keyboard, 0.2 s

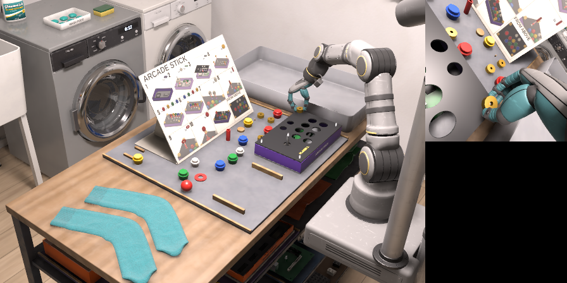R 311 946 1633, 19 98 -10, -88 21 42, 18, tips 12 23 105, 18 54 106, 3 53 105. Base. Camera 1023, 0 55 83, 100 -1 0

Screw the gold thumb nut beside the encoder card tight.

> d1 e24 x15 thumb -1 -2 0
